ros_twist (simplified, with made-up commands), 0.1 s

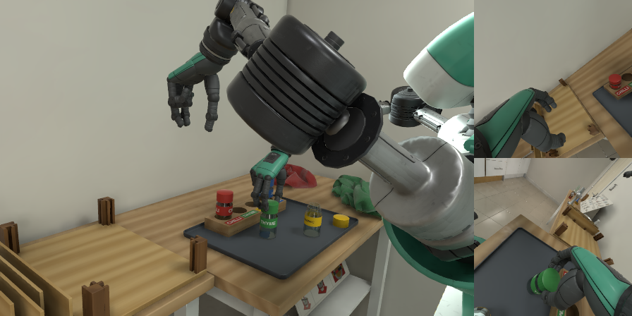R 503 -61 100, -1 -1 -100, 8 100 -1, 43, tips 14 15 124, 24 72 125, 5 73 124, -10 43 56, -22 42 51. L 514 216 338, 0 1 -100, -100 1 0, 52, tips 15 -13 125, 24 -80 125, 6 -80 125, -10 -41 66, -21 -39 59. Base. Camera 7 745 449, 59 -77 -24, -79 -61 5

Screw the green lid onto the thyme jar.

right_twist: {linear: {x: 0.010, y: -0.016, z: 0.002}, angular: {x: -0.01, y: 0.02, z: 1.83}}
right_gripper: {position: 0.054}
right_thumb: {thumb_x: 0.010, thumb_y: -0.041, thumb_z: 0.000}
right_index: {index_x: 0.000, index_y: 0.078, index_z: -0.001}
right_middle: {middle_x: 0.010, middle_y: 0.080, middle_z: 0.001}
right_ring: {ring_x: 0.005, ring_y: -0.015, ring_z: 0.024}
right_little: {little_x: -0.003, little_y: -0.010, little_z: 0.011}
left_twist: {linear: {x: 0.000, y: 0.000, z: 0.000}, angular: {x: 0.00, y: 0.00, z: 0.00}}
left_gripper: {position: 0.052}
left_thumb: {thumb_x: 0.000, thumb_y: 0.000, thumb_z: 0.000}
left_index: {index_x: 0.000, index_y: 0.000, index_z: 0.000}
left_middle: {middle_x: 0.000, middle_y: 0.000, middle_z: 0.000}
left_ring: {ring_x: 0.000, ring_y: 0.000, ring_z: 0.000}
left_little: {little_x: 0.000, little_y: 0.000, little_z: 0.000}
cmd_vel: {linear: {x: 0.000, y: 0.000}, angular: {z: 0.00}}
